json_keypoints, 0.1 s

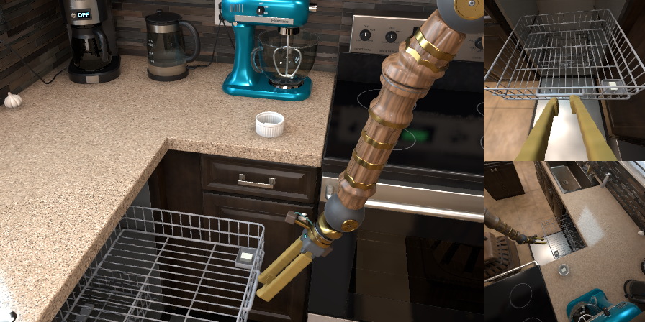R 191 778 674, -7 55 -83, 99 13 0, 31. Camera -734 638 1667, 82 18 -54, 22 -98 0
{"arm": {"points": [200.1, 711.5, 773.9, 165.9, 774.2, 674.1, 216.6, 781.0, 674.2]}}

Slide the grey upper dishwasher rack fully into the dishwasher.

{"arm": {"points": [200.8, 754.0, 770.9, 165.8, 820.1, 673.6, 216.7, 826.9, 673.5]}}
